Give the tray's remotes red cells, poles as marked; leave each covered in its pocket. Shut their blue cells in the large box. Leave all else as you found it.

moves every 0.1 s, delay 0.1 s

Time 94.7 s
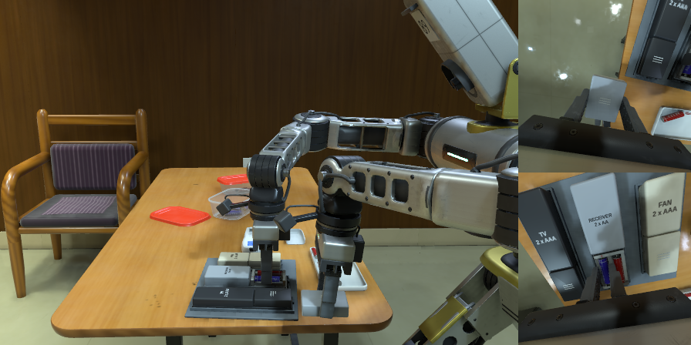C514 R506604458500600500504500600016e531541524 L528596419489599501505500600053e572536358

R500504500500500500495
hold
R500503500500500500495
hold
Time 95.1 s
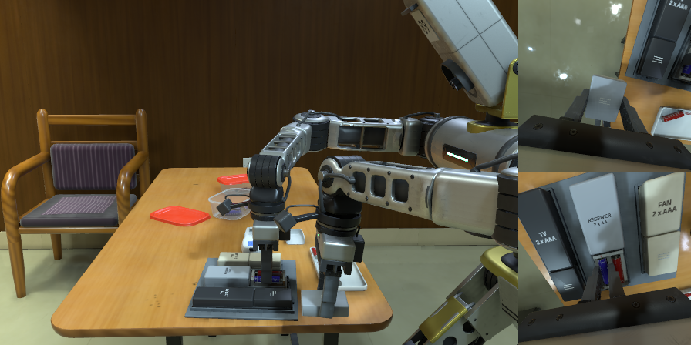C514 R506604458500600500504500600013e531541524 L528596419489599501505500600053e572536358

hold
hold
hold
hold
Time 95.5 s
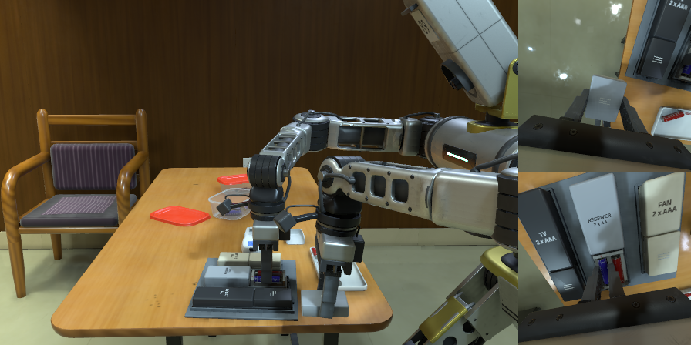C514 R506604458500600500504500600013e531541524 L528596419489599501505500600053e572536358

R501502500500500504500
R502501501500500508500
R503499501500500512500
R503498501501500514500
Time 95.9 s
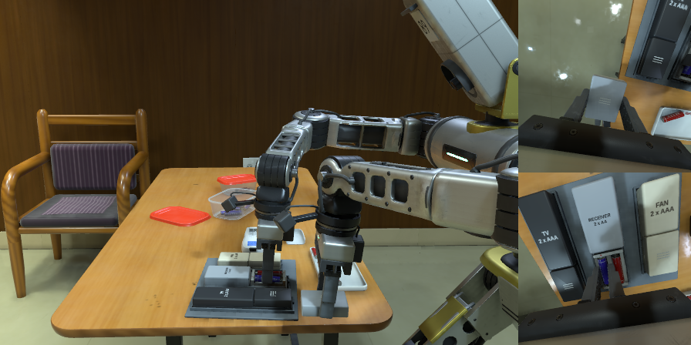C514 R506604458492600500505501600013e531540526 L528596419489599501505500600053e572536358

R502498500501500515500
R501498500501500515500
R500497500501500511500
R498496500501500506500
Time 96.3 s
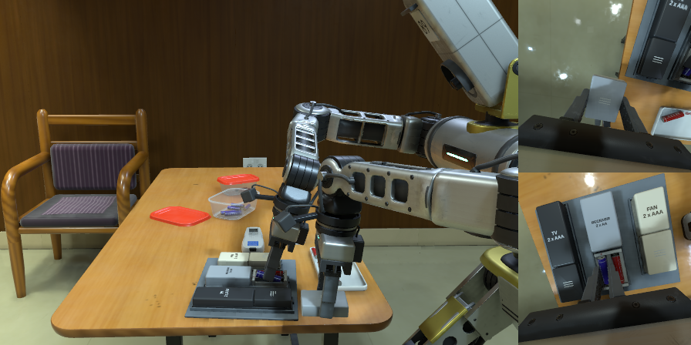C514 R506603458470595501505500600013e532535527 L528596419489599501505500600053e572536358

R496492500500500501500
R495488501500500498500
R496485503500500497500
R498484507
